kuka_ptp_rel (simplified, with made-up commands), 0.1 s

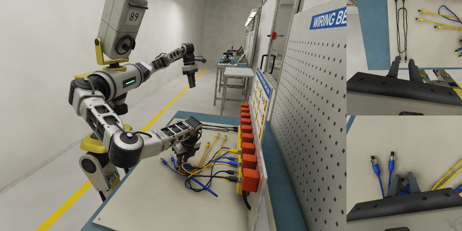R joints 68 32 -85 98 88 -80 -75, 380 -66 15, -23 21 -95, 66 75 1, 22. L joints 147 86 -121 126 -76 99 -151, 331 339 261, 19 -4 -98, -21 -98 0, 24. Torso joints 443. Base. Camera 553 -764 530, -27 88 -38, 95 30 0

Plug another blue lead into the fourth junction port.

R: PTP_REL {A1 0.35, A2 -1.14, A3 -0.08, A4 -1.92, A5 0.73, A6 -1.48, A7 -5.47}
